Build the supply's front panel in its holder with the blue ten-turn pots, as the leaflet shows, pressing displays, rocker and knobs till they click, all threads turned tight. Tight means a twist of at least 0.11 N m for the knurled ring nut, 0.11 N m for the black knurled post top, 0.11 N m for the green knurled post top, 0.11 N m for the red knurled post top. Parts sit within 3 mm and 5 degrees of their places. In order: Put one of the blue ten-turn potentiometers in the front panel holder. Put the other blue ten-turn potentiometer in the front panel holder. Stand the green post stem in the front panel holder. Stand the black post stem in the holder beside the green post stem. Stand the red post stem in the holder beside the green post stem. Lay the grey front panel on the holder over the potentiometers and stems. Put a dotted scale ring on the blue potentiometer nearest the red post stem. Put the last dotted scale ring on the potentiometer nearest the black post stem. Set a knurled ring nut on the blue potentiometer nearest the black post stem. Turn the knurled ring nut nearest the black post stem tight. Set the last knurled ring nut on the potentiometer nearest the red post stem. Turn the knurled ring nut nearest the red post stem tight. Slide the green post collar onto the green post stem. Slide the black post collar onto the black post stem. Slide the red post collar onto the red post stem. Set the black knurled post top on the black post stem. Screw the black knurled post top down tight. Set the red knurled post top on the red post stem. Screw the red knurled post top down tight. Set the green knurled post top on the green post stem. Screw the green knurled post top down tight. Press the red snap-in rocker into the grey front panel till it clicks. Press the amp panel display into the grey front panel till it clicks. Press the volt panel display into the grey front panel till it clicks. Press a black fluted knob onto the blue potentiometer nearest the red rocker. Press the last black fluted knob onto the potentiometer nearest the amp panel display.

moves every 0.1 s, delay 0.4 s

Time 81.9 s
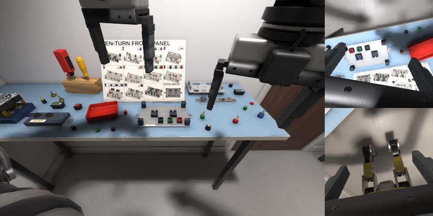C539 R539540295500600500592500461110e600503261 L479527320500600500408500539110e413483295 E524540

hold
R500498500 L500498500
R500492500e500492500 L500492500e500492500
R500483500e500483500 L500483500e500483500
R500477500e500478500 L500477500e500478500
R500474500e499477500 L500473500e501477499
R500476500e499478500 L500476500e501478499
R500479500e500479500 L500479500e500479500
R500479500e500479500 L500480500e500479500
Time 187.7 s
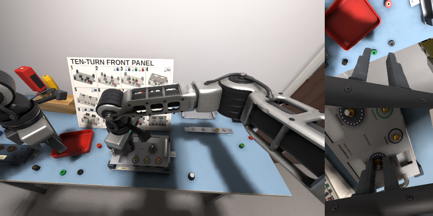C545 R470606304500600500444500417015e542546306 L423588295500600500576500435028e372529244 E500546

R500499500500559500500
R500500500500559500500
R500500500500560500500
R500499500500560500500
R500499500500560500500
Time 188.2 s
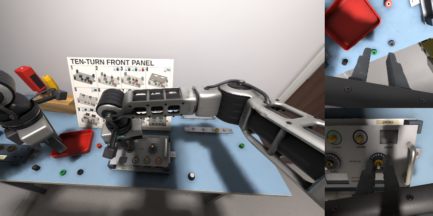C545 R470606304500600500401500514015e543550305 L423588295500600500576500435028e372529244 E500546

R500500500500556500510
R500500500500535501506
R500500500500509501500
R500500500500477500500
R500500500500452499500
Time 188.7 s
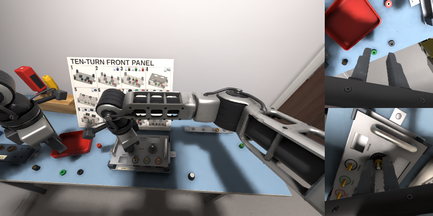C545 R470606304500600500457500590025e542555303 L423588295500600500576500435028e372529244 E500546

R500500500500442500500
R500500499500440500500
R500500500500440500500
R500499500500440500500
R500500500500440500500
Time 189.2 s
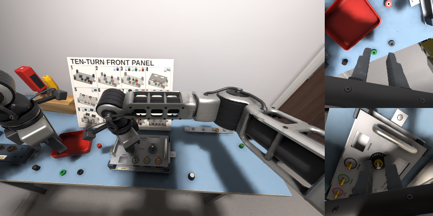C545 R470606304500600500415500552021e543553304 L423588295500600500576500435028e372529244 E500546

R500500500500440500500
R500500500500440500500
R500500500500440500500
R500500500500440500500
R500500500500440500500
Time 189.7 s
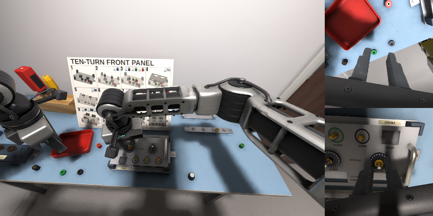C545 R470606304500600500411500455021e542547305 L423588295500600500576500435028e372529244 E500546

R500500500500440500500
R500500500500440500500
R500499500500440500500
R500500500500440500500
R500500500500440500500
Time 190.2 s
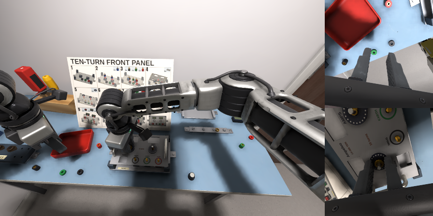C545 R470606304500600500502500400021e542543306 L423588295500600500576500435028e372529244 E500546

R500500500500440500500
R499500500500440500500
R500500500500441500500e500500500
R500500500500441500500
R500500500500440500500
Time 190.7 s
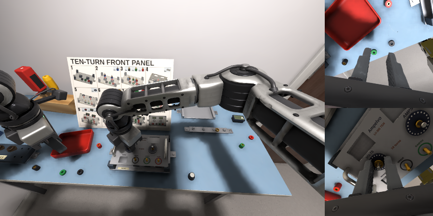C545 R470606304500600500595500469021e542540307 L423588295500600500576500435028e372529244 E500546

R500500500500440500500
R500500500500440500500
R500500500500440500500
R500500500500444500500
R500500500500465500500
